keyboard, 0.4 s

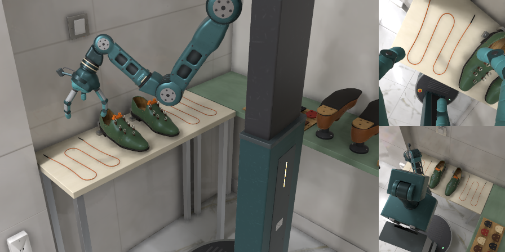R -370 704 1381, -16 98 15, 69 0 72, 116, tips 0 -68 153, 57 33 153, -57 33 153. Base. Camera 934, -1 49 87, 100 1 0

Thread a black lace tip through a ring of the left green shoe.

> d24 f2 w68 e16 j15 x29 thumb 0 10 0 index -12 -7 0 middle 12 -7 0
